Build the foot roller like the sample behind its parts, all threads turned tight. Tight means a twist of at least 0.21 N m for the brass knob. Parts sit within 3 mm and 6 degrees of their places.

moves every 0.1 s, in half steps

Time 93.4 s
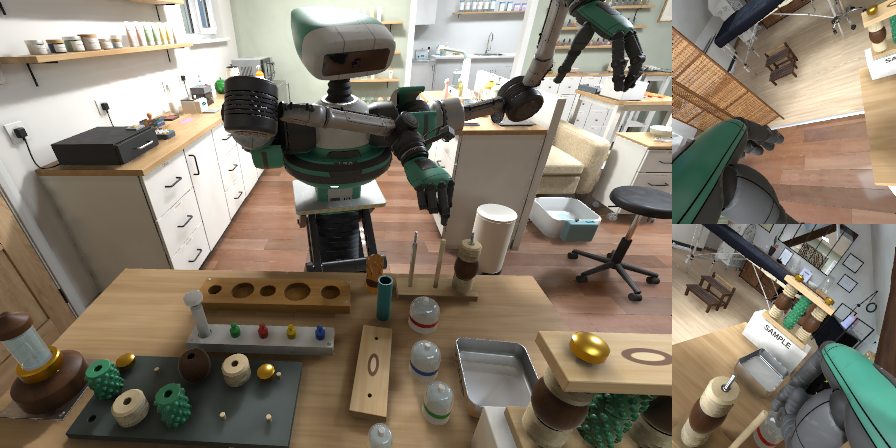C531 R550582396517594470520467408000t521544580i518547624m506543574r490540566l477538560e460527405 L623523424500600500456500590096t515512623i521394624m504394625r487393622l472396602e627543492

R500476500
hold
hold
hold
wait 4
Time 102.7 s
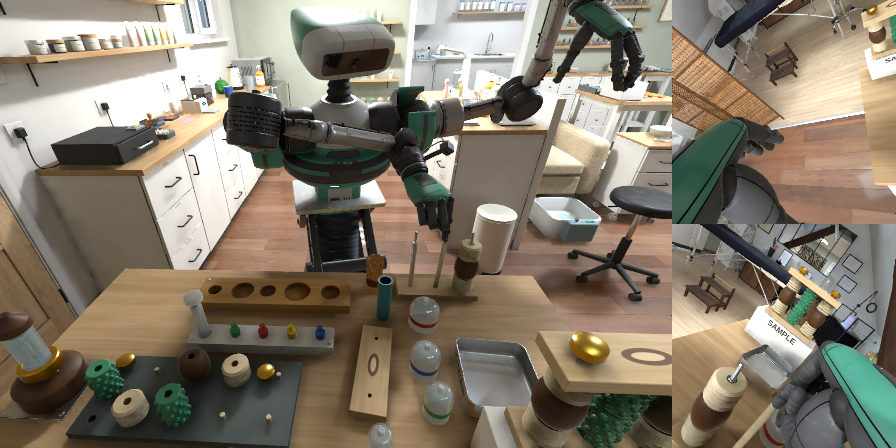C531 R551591394518593469520466408000t521544580i517551625m506543574r490540566l477538560e461533403 L623523424500600500456500590096t515512623i521394624m504394625r487393622l472396602e627543492

R500516502i501495498
R499516504i501495498
R499518504i501494498
R499518504i501494498
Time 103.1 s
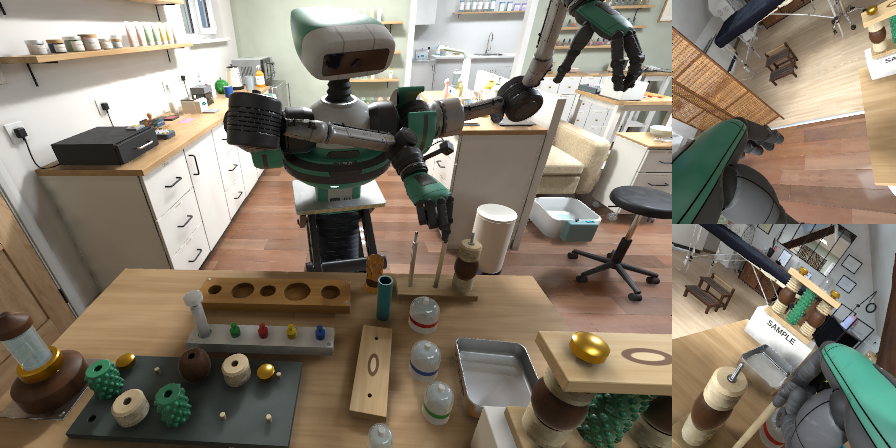C531 R551591394518593469520465408000t521544580i516553626m506543574r490540566l477538560e461533403 L623523424500600500456500590096t515512623i521394624m504394625r487393622l472396602e627543492

R499516504i501493498
R499516504
hold
Ri502489496
Ri502488496
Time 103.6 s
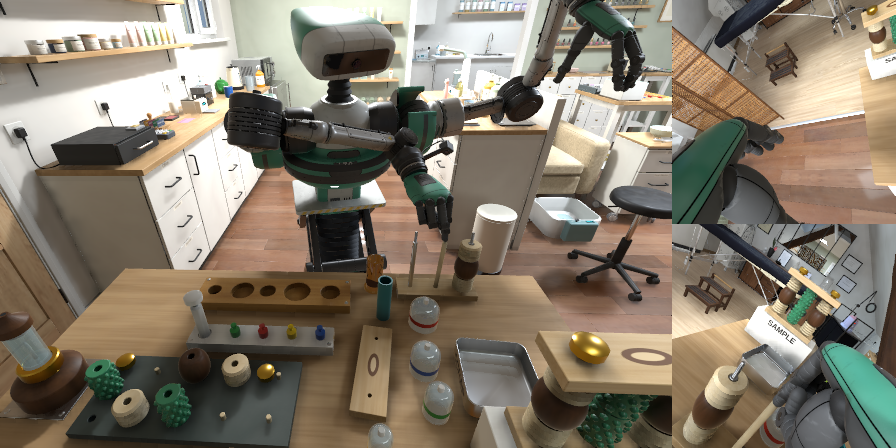C531 R551591395518593469520465408000t521544580i516553626m506543574r490540566l477538560e461533403 L623523424500600500456500590096t515512623i521394624m504394625r487393622l472396602e627543492

hold
Ri502486495
R499516504i502488495
Ri502488495
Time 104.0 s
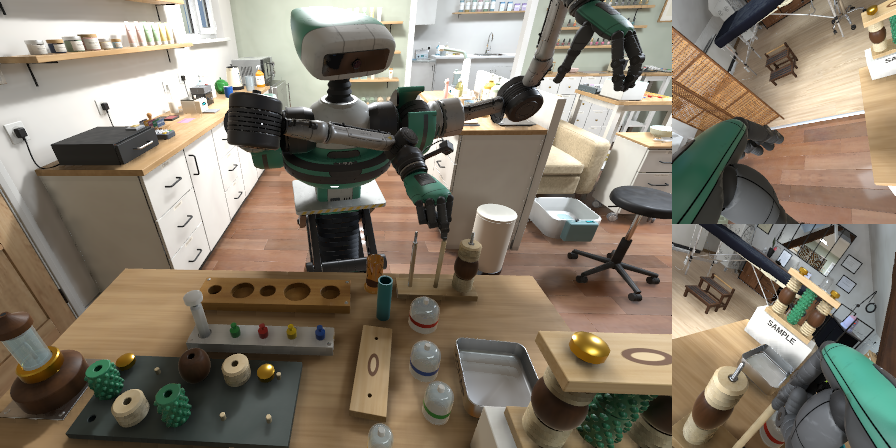C531 R551591395518593469520465408000t521544580i517549625m506543574r490540566l477538560e461533403 L623523424500600500456500590096t515512623i521394624m504394625r487393622l472396602e627543492

R499518506i502489496
Ri502488495
R499516506
hold
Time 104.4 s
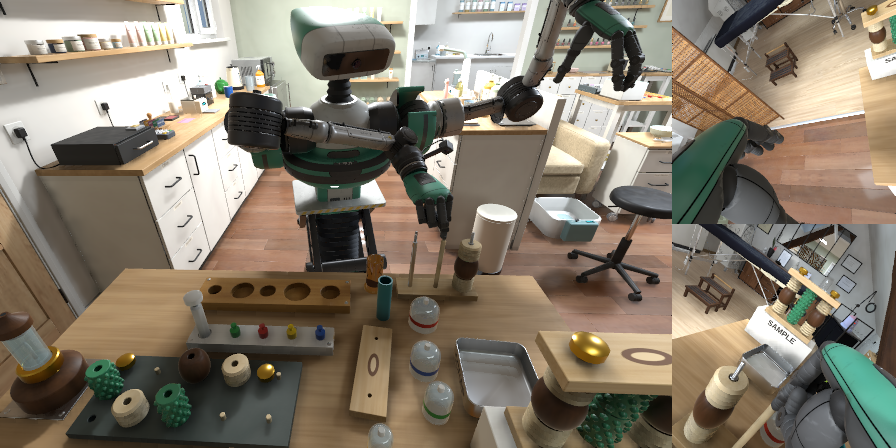C531 R551591395518593469520465408000t521544580i517547624m506543574r490540566l477538560e461533403 L623523424500600500456500590096t515512623i521394624m504394625r487393622l472396602e627543492

hold
hold
Ri502490496
R500516502
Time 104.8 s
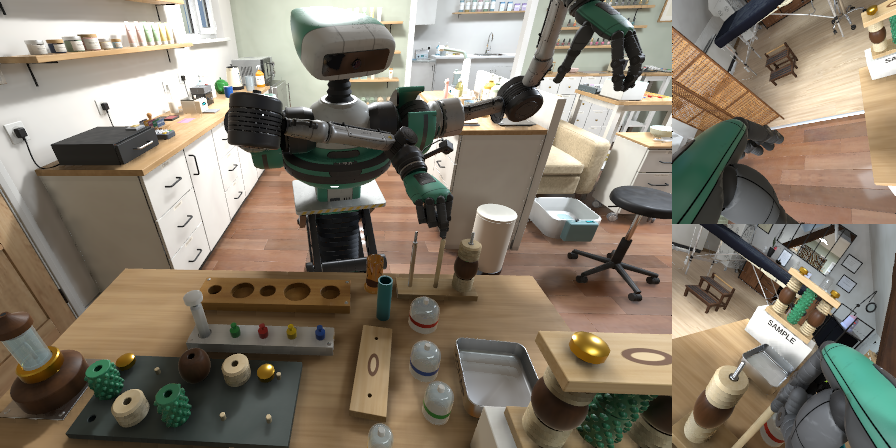C531 R551591395517593469520466408000t521544580i518545623m506543574r490540566l477538560e461533403 L623523424500600500456500590096t515512623i521394624m504394625r487393622l472396602e627543492

Ri501492497
Ri499498499
R500500498i499501500
Ri500502501
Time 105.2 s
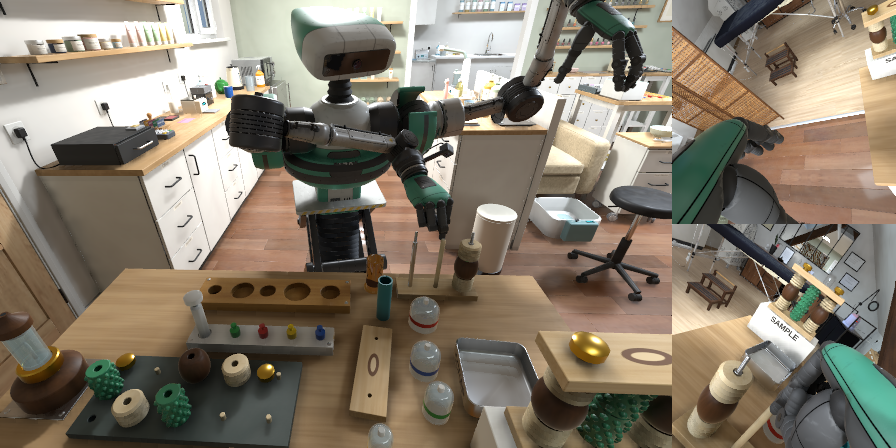C531 R551593395517594470520467408000t521543581i518543623m506543574r490540566l477538560e462534403 L623523423500600500456500590096t515512623i521394624m504394625r487393622l472396602e627543492

hold
Ri500502501
R500498500i499503501
R500486500i499504501
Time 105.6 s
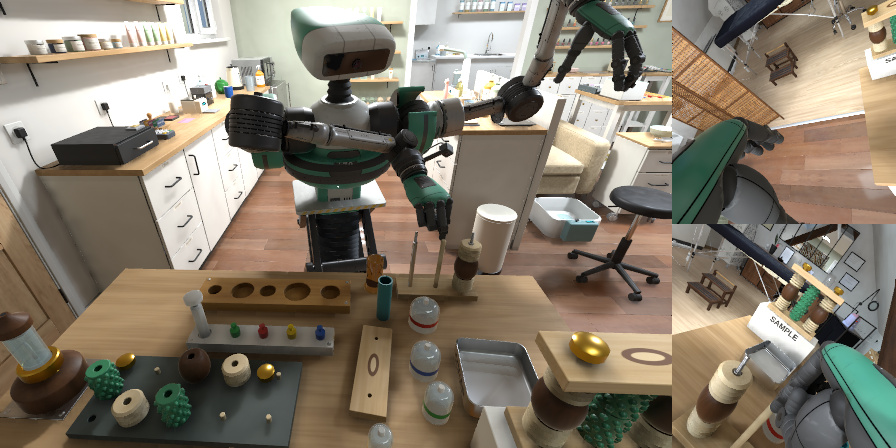C531 R551593395517594470520467408000t521544581i518545624m506543574r490540566l477538560e461534403 L623523423500600500456500590096t515512623i521394624m504394625r487393622l472396602e627542492

R500472500i499504501
R500460500
R500454500i500502501
R500458500
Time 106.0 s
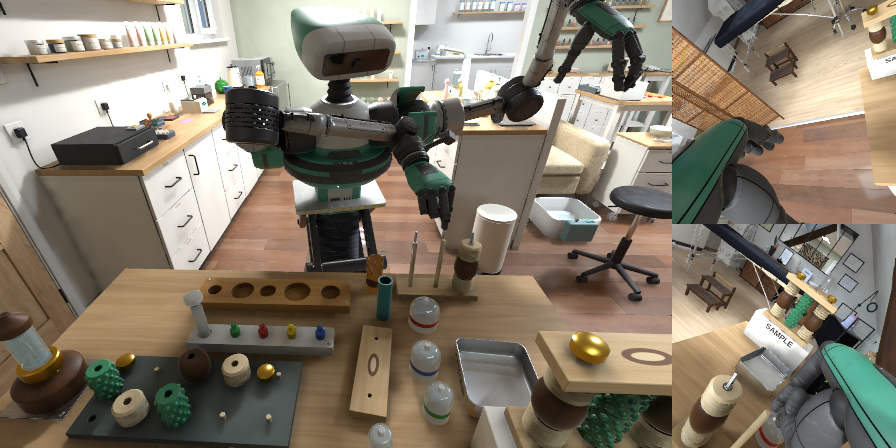C531 R551584395517594470520467408000t521544581i518546624m506543574r490540566l477538560e460532403 L623523423500600500456500590096t515512623i521394624m504394625r487393622l472396602e627543492

R500468500
R500482500e497486504
hold
hold
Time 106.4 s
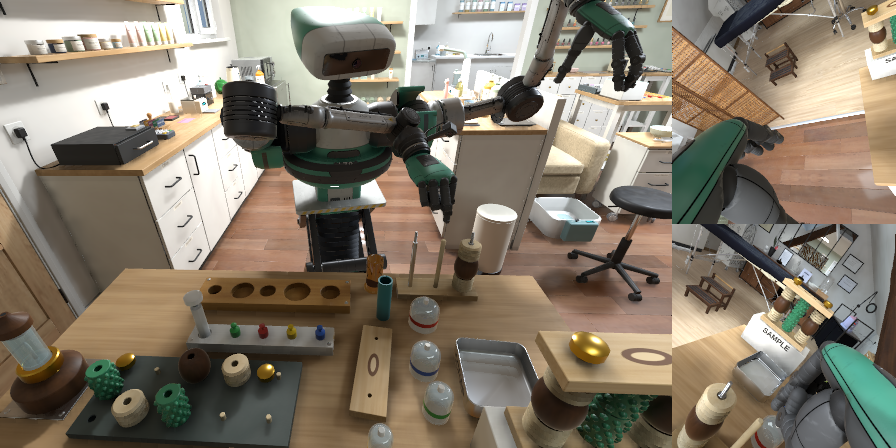C531 R551581395517594470520467408000t521544580i518547624m506543574r490540566l477538560e459529404 L623523423500600500456500590096t515512623i521394624m504394625r487393622l472396602e627542492

hold
Ri500501500
Rt500500508i499509503m500500504
Rt498492529i499527505m499504522
Rt496468542i501546503m499525542l501500500
Rt495449533i505543499m500549543
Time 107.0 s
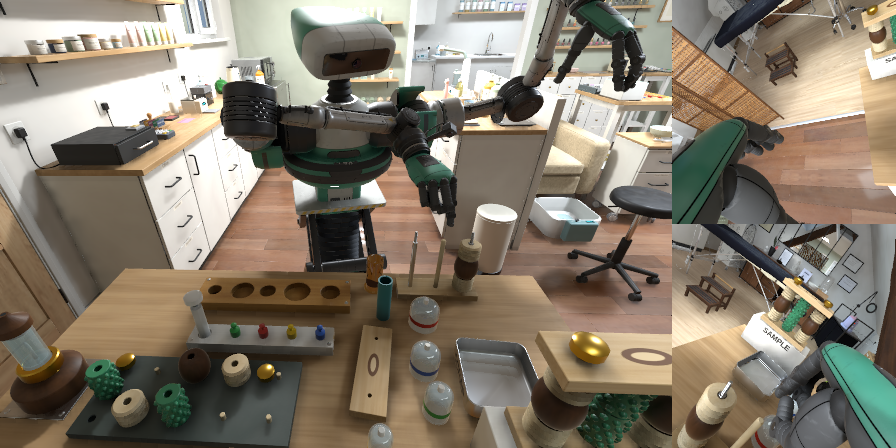C531 R551581395517594470520467408010t519536609i517573629m505548599r490540566l478539560e459529404 L623523423500600500456500590096t515512623i521394624m504394625r487393622l472396602e627542492

Rt497455514i503528496m501557526
Rt498472500i503518496m501534508
Ri503512497m501519501
Rl501501500
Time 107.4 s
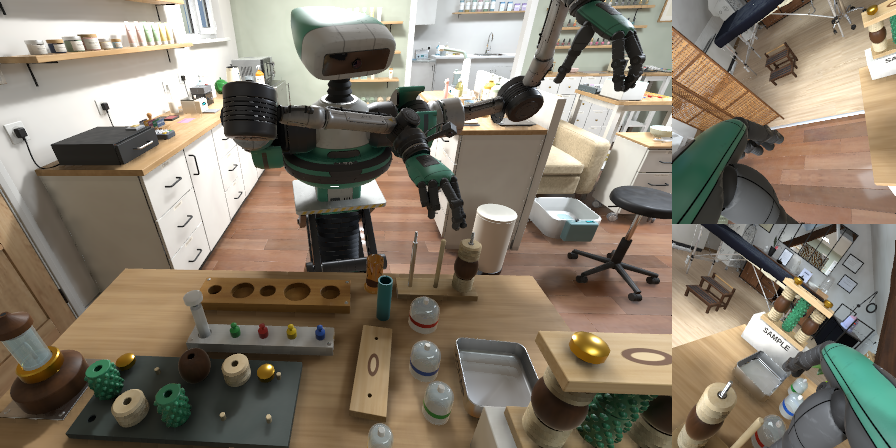C531 R551581395517594470520467408096t515489623i522602625m506602625r490540566l478538560e459529404 L623523423500600500456500590096t515512623i521394624m504394625r487393622l472396602e627542492

hold
Rt500505501i501499500m500499499
R491486495t500511501i501492501m500492499
R478468487t500515501i500487501m500488500
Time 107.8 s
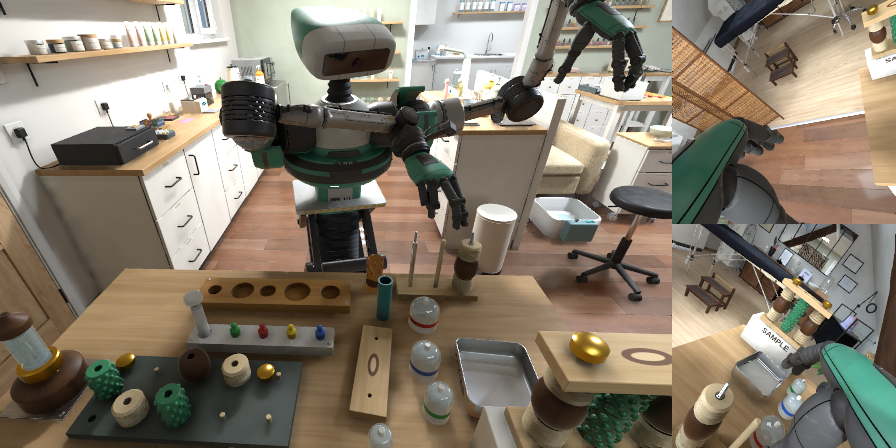C531 R550580395517594470520467408089t515496624i524600625m506601625r490540566l479539560e459529404 L623523423500600500456500590096t515512623i521394624m504394625r487393622l472396602e627542492

R452474470502500502500t500513500i500487500m500487500
R428494455506500503500t500512500i500489500m500488500
R410512445509500505500t500513500i500488500m500488500e399508495
R406516442507498505500t500507500i500489500m500488500
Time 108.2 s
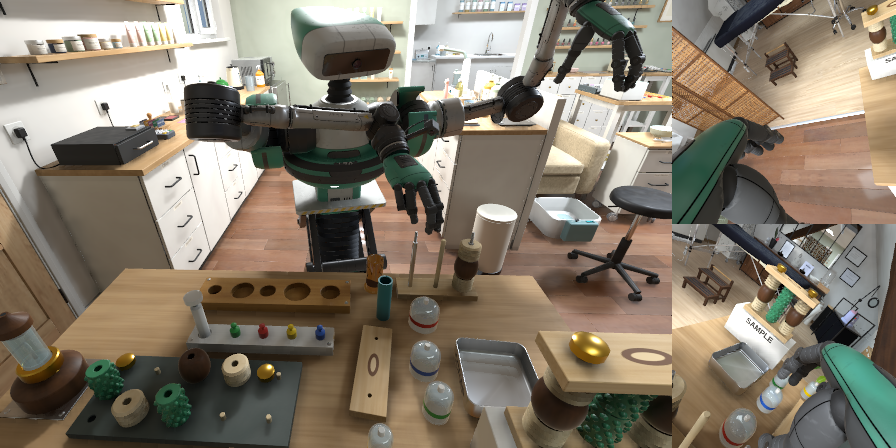C531 R535579386515595474521471407057t515512624i524583626m506585625r490540566l479539560e443529403 L623523423500600500456500590096t515512623i521394624m504394625r487393622l472396602e627543492

R406514442507498505500t500506500i500495500m500495500
R406514442507500505500t500502500i500496500m500495500
R406516442507500505500t500503500i500499500m500499500r500500499l500500499e402520523
R404518442507500505500t500499500r500501500l500499500
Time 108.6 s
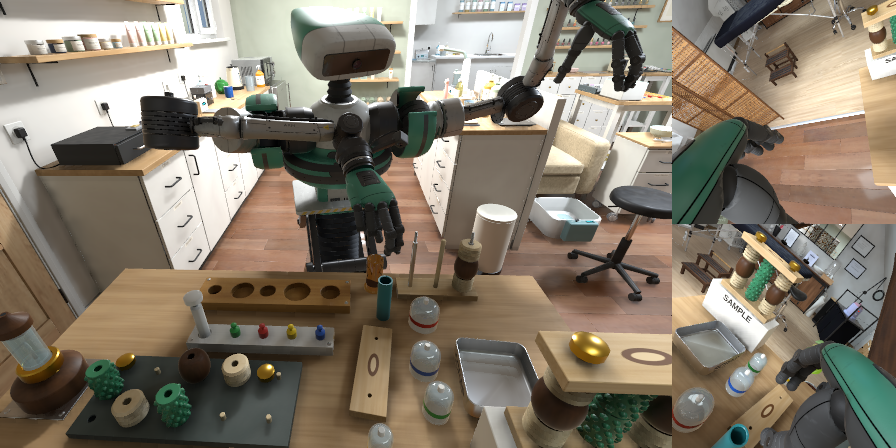C531 R515582375512597479523476406048t515516624i524578625m506579625r490540566l479539559e421534406 L623523423500600500456500590096t515512623i521394624m504394625r487393622l472396602e627543492

R404516442507500505500t500501500i500499500m500499500r500501500l500499500
R404516442507500505500t499500500r500500501
R406514442507498505500t500501500e427520542
R406514442507500505500m500499500l500501500
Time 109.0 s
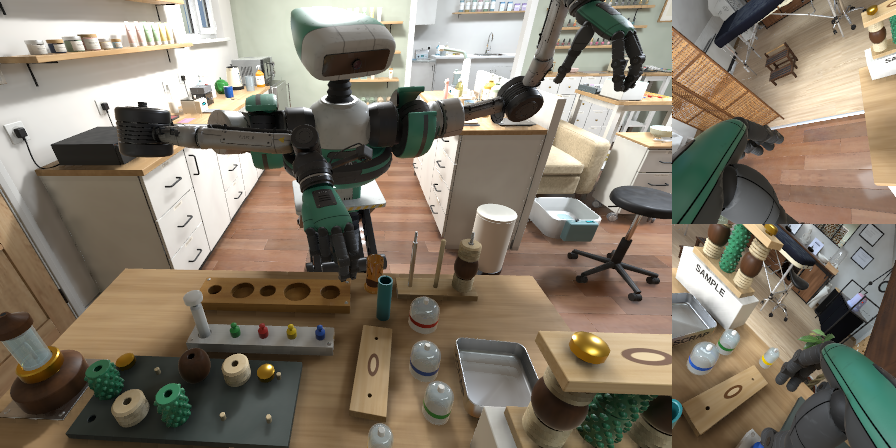C531 R498585365510598483524481405047t515516624i524578625m506579625r490540566l478538560e404539414 L623523423500600500456500590096t515512623i521394624m504394625r487393622l472396602e627543492

R406514442507500505500
R406516444507500505500
R404516444507500505500l501500500
R404516444507500505500e466516531
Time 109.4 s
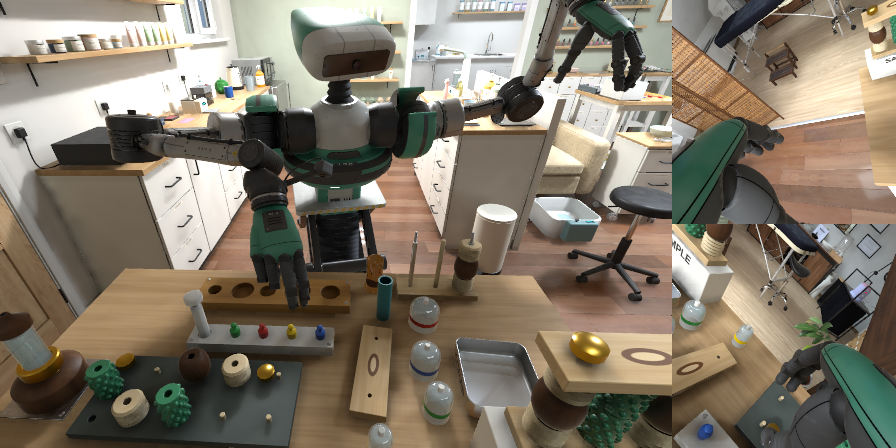C531 R477589352506599489525487404047t515516624i524578625m506578625r490540567l479539560e394544421 L623523423500600500456500590096t515512623i521394624m504394625r487393622l472396602e627543492

R406516444507498505500e473510526
R406516444507498505500e479508523
R406516444507500505500
R406516444507500505500
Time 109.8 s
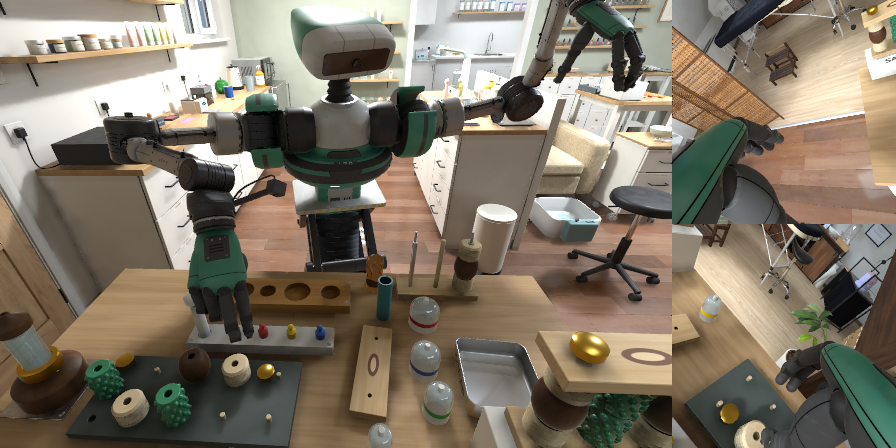C531 R457592341503600494526493404047t515516624i524578625m506578625r490540567l479539560e389546426 L623523423500600500456500590096t515512623i521394624m504394625r487393622l472396602e627542492

R408516445507500505500r500500499
R410514447506498503500
R421512452504498503500
R432510460504500503500
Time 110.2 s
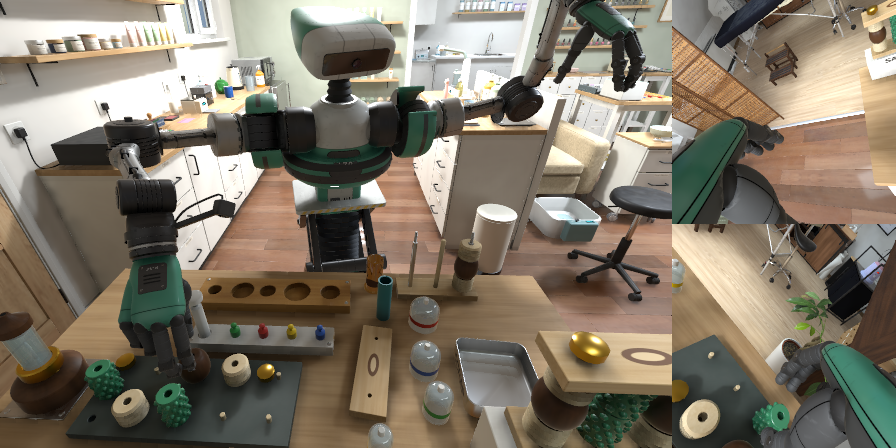C531 R440595331501600498527498404047t515516624i524578625m506578625r490540566l479539560e388548427 L623523423500600500456500590096t515512623i521394624m504394625r487393622l472396602e627542492

R450508470502500504500e505496493
R463506479502500502500
R478502487
hold
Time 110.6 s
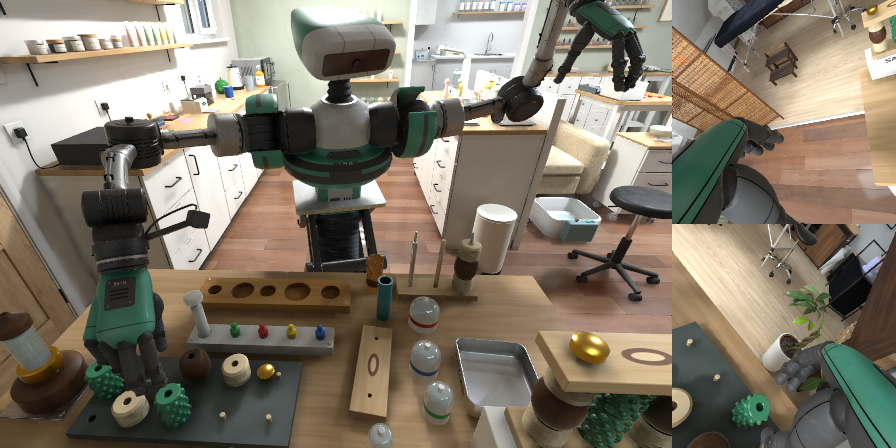C531 R433596327501600500527500404047t515516624i524578625m506578625r490540566l479539560e389548425 L623523423500600500456500590096t515512623i521394624m504394625r487393622l472396602e627543492

hold
hold
R503518496500500502500
R505536489
R505548489
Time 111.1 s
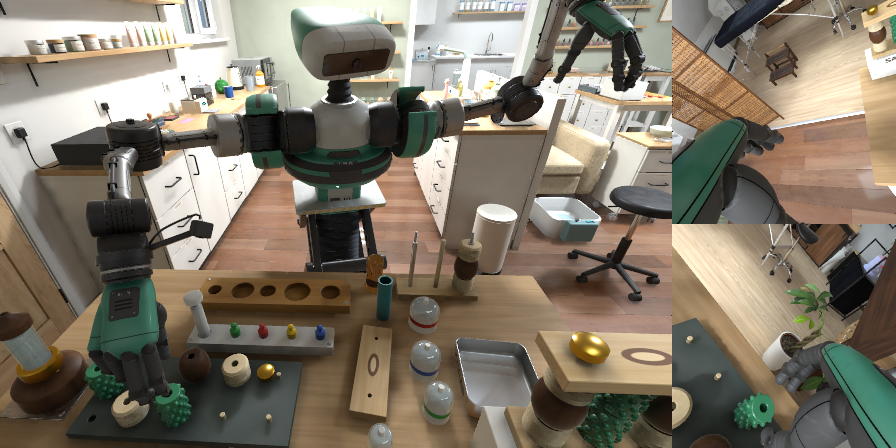C531 R433601325500600500527500404047t515516624i524578625m506578625r490540566l479539560e390549424 L623523423500600500456500590096t515512623i521394624m504394625r487393622l472396602e627543492

R503546492
R501542496
R500536500
R500526500
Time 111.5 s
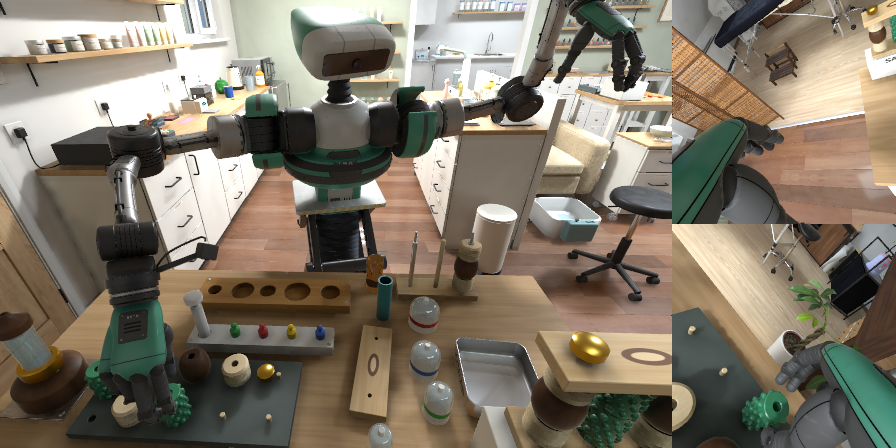C531 R434609325500600500527500404047t515516624i524578625m506578625r490540566l479539560e391551423 L623523423500600500456500590096t515512623i521394624m504394625r487393622l472396602e627543492

R500520500
R500510500
hold
hold
Rt500503500i500497500m500497500
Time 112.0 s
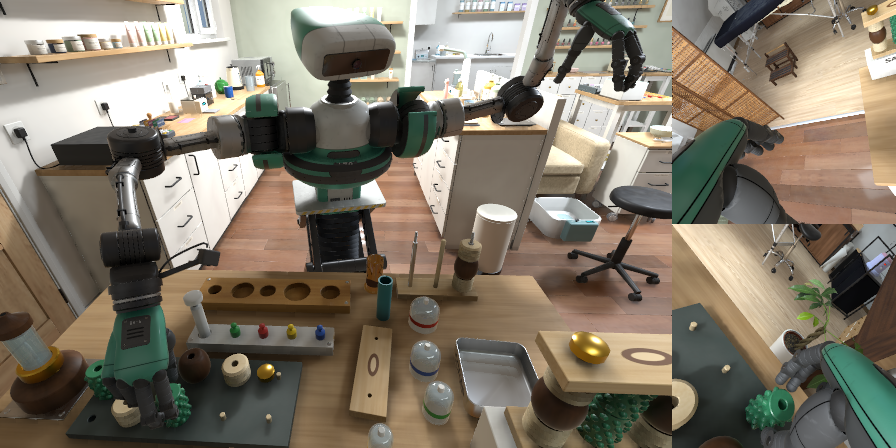C531 R434611325500600500527500404046t515516624i524578625m506578625r490540566l479539560e391552423 L623523423500600500456500590096t515512623i521394624m504394625r487393622l472396602e627543492

Rt500505500i500495500m500495500
Ri500495500m500495500
Rt500504500i500495500m500495500
Rt500504500i500495500m500495500
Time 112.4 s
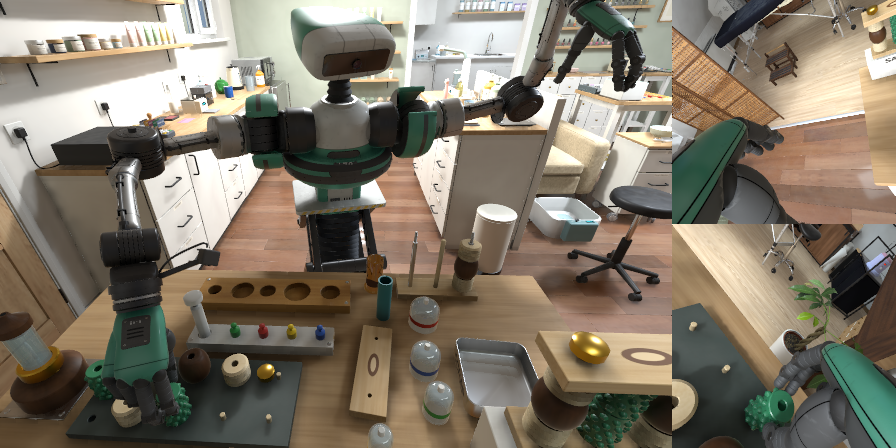C531 R434611325500600500527500404036t515521625i524571626m506572625r490540566l479539560e391552423 L623523423500600500456500590096t515512623i521394624m504394625r487393622l472396602e627543492

Rt500499500i500495500m501500500
Rt500501500i500499500m500499500
Rt501511498i499496499m500495498r500500499l500500499
Rt502521495i499492498m499490497r500500497l500500497
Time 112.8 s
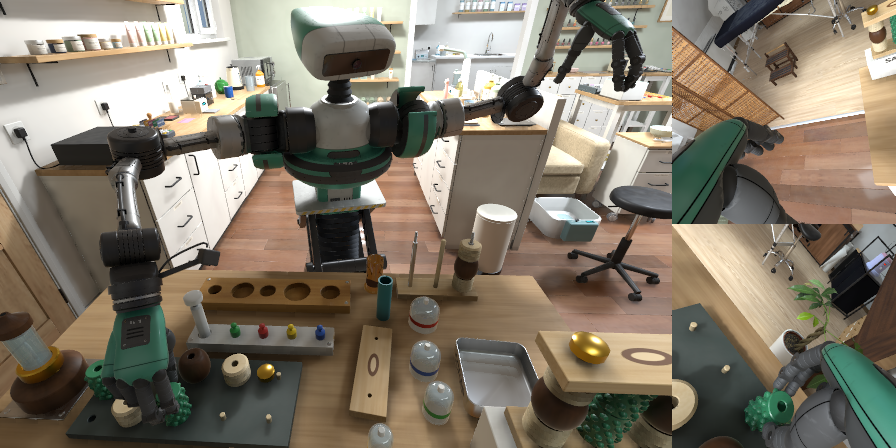C531 R434611325500600500527500404034t515522624i523570626m506571625r490540565l479539559e391552423 L623523423500600500456500590096t515512623i521394624m504394625r487393622l472396602e627543492

Rt501519495m500491497
R500496500t501519495i499490497m500490497r500500497l501500497
R500482500i499489497r500500497l501501498
R502462502l501501498
